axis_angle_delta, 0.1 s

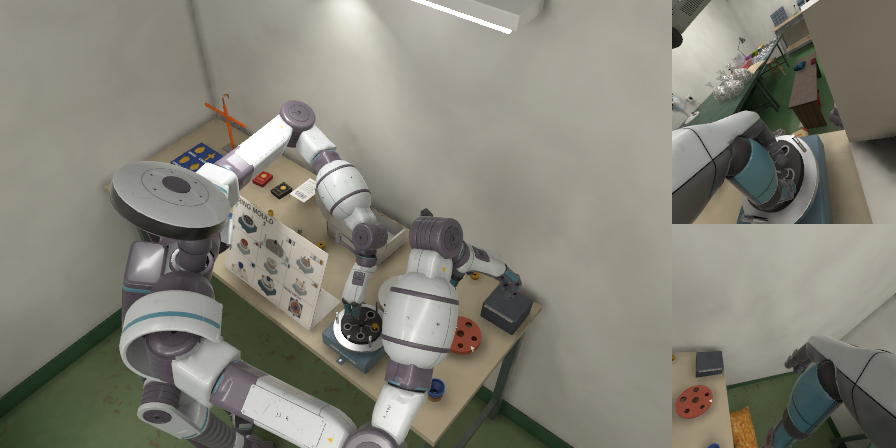R 724 -124 1328, 0 0 -100, 100 0 0, 119, tips 21 -14 152, 30 130 154, 6 130 155. L 457 144 912, -1 0 -100, 34 94 0, 12, tips 21 -36 153, 23 -81 155, 9 -54 92. Base. Camera 388 -939 2440, 2 69 -72, 100 -7 -4

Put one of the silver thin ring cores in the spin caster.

right position: 0.0 0.0 0.0; thumb: 0.0 0.0 0.0
left position: 0.0 0.1 0.9; gripper: 1.2; thumb: 0.0 0.0 0.0; index: 0.0 0.1 0.0; middle: 0.0 0.0 0.0
base: 0.0 0.0 0.0
